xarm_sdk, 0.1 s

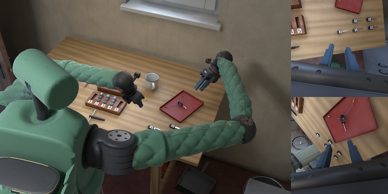R 834 -455 158, -29 49 -82, 61 -57 -55, 40. L 543 -189 244, 37 -20 -91, -48 -88 0, 29. Camera -615 -522 1378, 72 18 -67, 25 -97 1
right.set_servo_cartesian([834.0, -454.9, 158.4, -146.2, -7.7, 42.1])
right.set_gripper_position(311)
left.set_servo_cartesian([543.0, -189.2, 244.4, -180.0, -25.0, -28.4])
left.set_gripper_position(224)

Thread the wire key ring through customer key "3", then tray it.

finish()
